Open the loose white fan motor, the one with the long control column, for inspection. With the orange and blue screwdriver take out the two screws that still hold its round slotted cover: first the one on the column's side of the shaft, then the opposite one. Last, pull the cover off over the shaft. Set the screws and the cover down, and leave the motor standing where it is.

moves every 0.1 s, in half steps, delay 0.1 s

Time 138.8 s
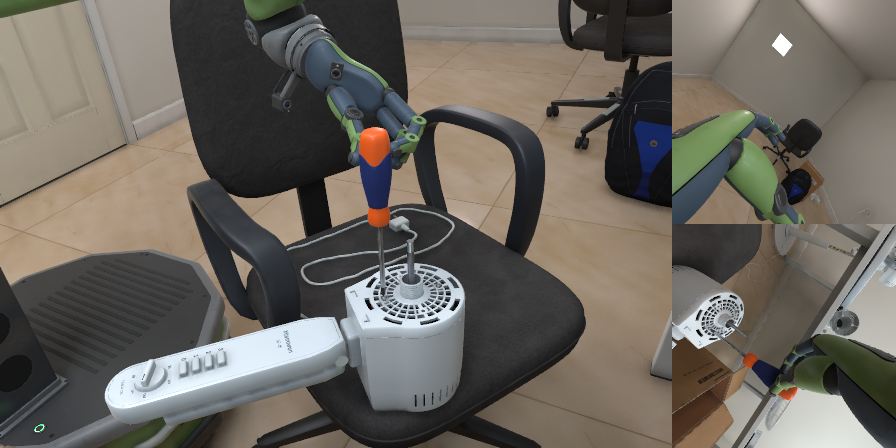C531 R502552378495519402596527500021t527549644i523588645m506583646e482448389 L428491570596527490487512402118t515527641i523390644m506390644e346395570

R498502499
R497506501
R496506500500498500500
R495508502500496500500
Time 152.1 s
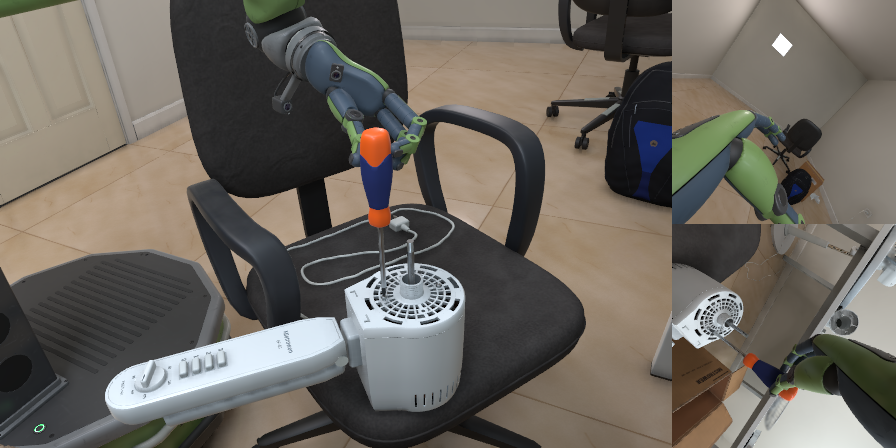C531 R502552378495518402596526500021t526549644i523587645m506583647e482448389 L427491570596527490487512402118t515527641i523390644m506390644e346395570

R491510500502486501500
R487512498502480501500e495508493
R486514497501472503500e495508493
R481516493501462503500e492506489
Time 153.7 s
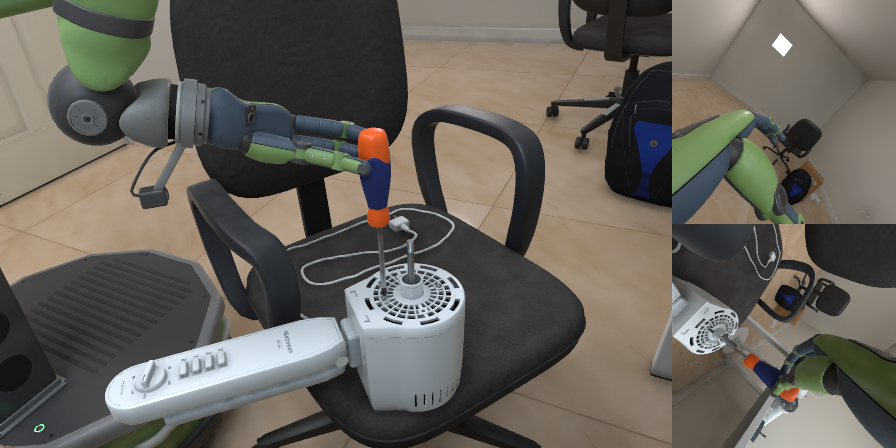C531 R503553371592517464532525591021t524549644i522587645m505583647e476447381 L427491570596527490487512402118t515527641i523390644m506390644e346395569

R509512473495416506500
R512512475495416506500
R516514477496416505500e492542489
R517514479496420505500e485542481
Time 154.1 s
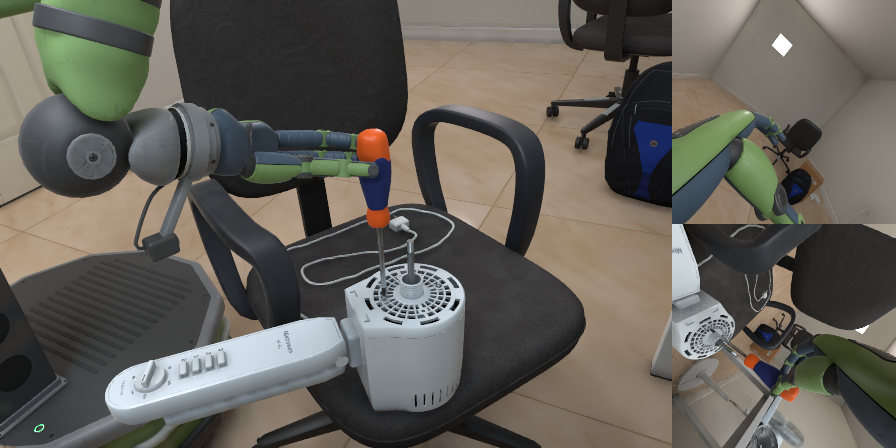C531 R505553369599517501495525597021t524549644i521587645m505583647e475451380 L427491570596527490487512402118t515527641i523390644m506390644e346395569

R510514485494440504500
R504514491
hold
hold
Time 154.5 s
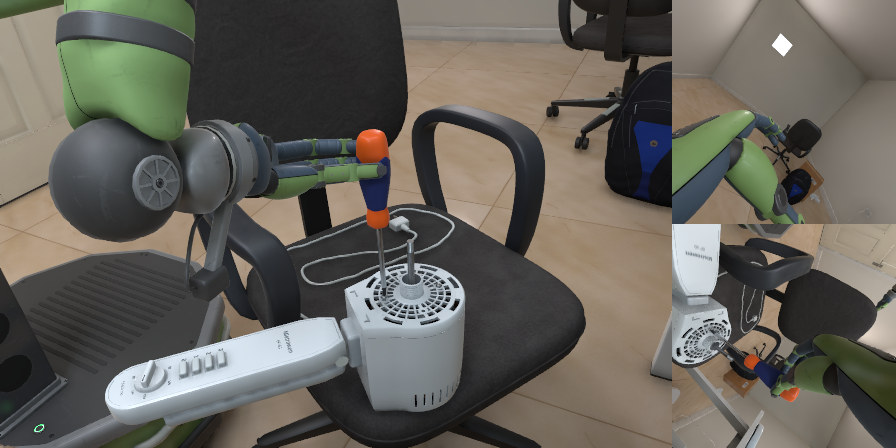C531 R507553368592518536461525589021t524549644i521587645m504583647e473456378 L427491570596527490487512402118t515527641i523390644m506390644e346395569

R497514501
hold
R498512504496500500500
R497508505496504500500
R498502508496508500500
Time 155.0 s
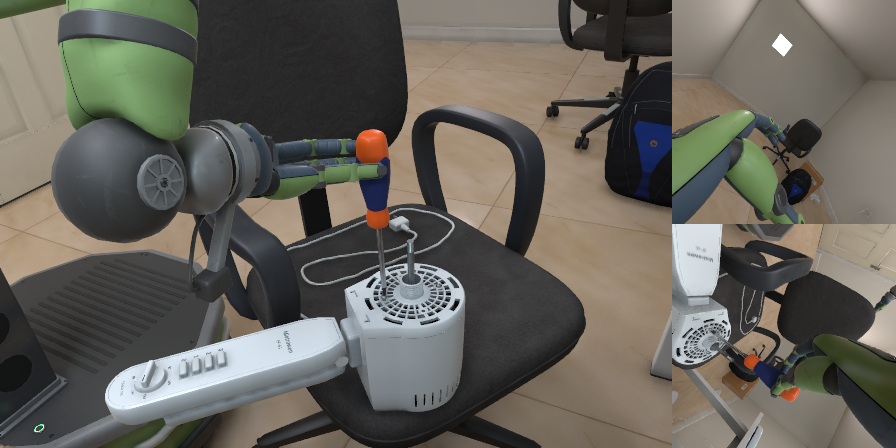C531 R507553368592518536460525588021t524549644i521587645m504583647e473456378 L427491570596527490487512402118t515527641i523390644m506390644e346395569

R498498508496512500500
R498492508496512500500
R497486505
R494482508496520500500
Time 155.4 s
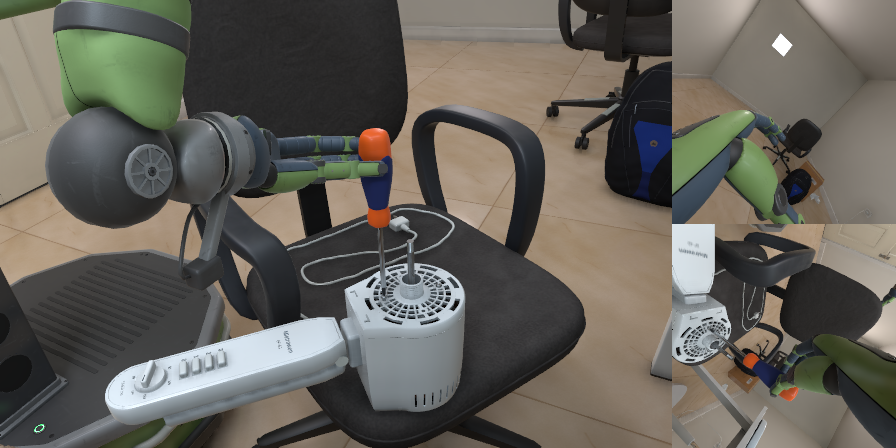C531 R507552369594519530466526591021t526549644i523588645m505583647e474453378 L428491569596527490487512402118t515527641i523390644m506390644e346395569

R488484510498544499500
R482486518498574499500
R479494525500600500500
R480496532500612500500
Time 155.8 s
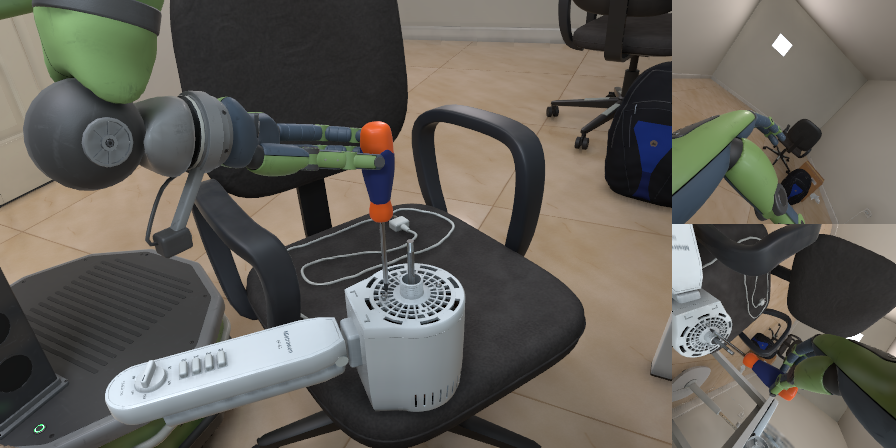C531 R506550369598518505490527596021t527549644i523588645m506583647e474447379 L427491570596527490487512402118t515527641i523390644m506390644e346395569

R482498536500614500500
R486498538500610500500
R491500536501606503500
R495500533501602503500
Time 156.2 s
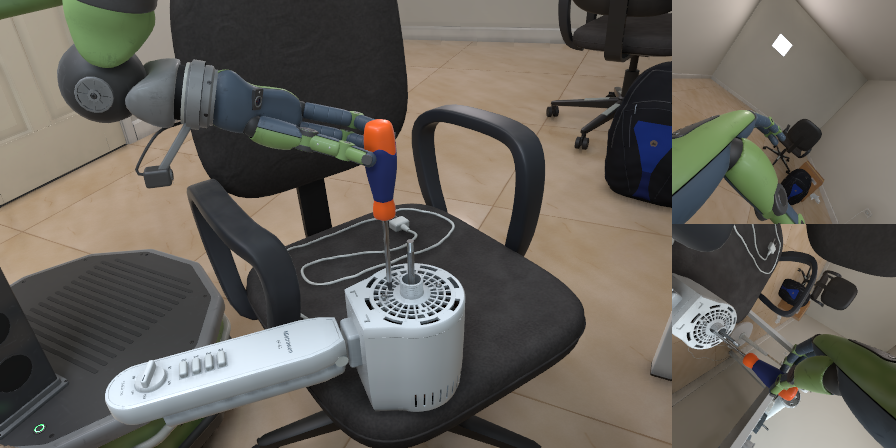C531 R504550371583518447548527584021t527549644i523588645m506583647e474441380 L427491570596527490487512402118t515527641i523390644m506390644e346395569

R500498531502600501500e523510522
R504498529500598500500e523520522
R508498529500596500500e524520523
R514500527500596500500e527524527
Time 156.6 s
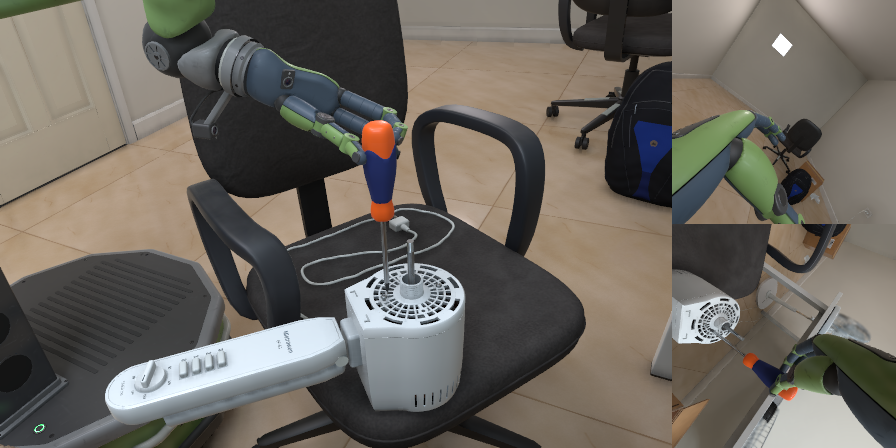C531 R502550374543518412585527546021t527549644i523587645m506583647e477442384 L428491570596527490487512402118t515527641i523390644m506390644e346395569

R517502524500596500500e525532526
R516504521500582500500e521534521
R507506512500550500500
R500506504500518500500
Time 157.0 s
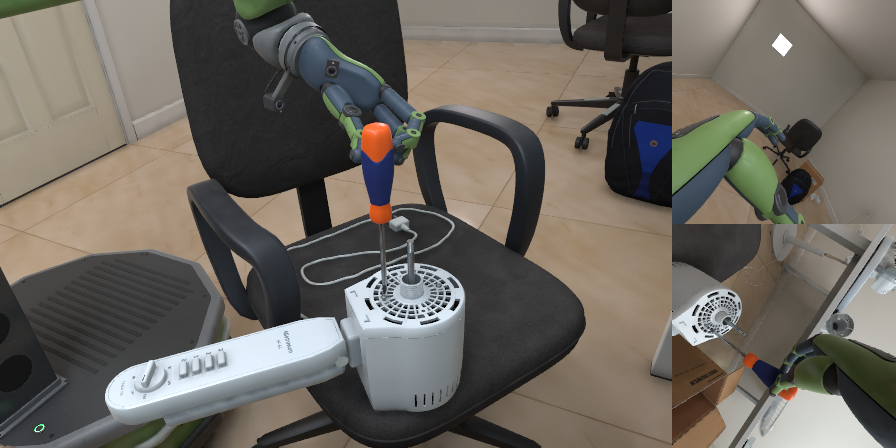C531 R502551377496518402596527501021t527549644i523588645m506583647e481446388 L428491570596527490487512402118t515527641i523390644m506390644e346395570

R496506500501498498500
R496506498
R497506501501494498500
R497504501
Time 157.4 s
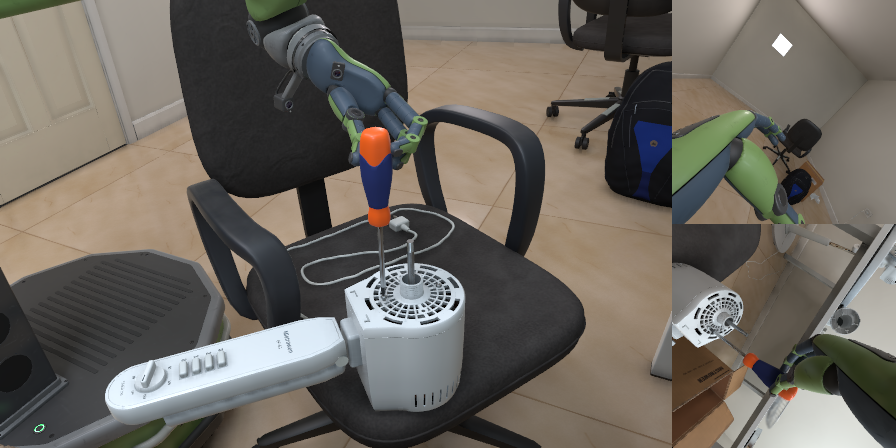C531 R502552378494519402596527499021t527549644i523588645m506583647e482448389 L427491570596527490487512402118t515527641i523390644m506390644e346395570

hold
hold
hold
R496504498
R494504499500498500500
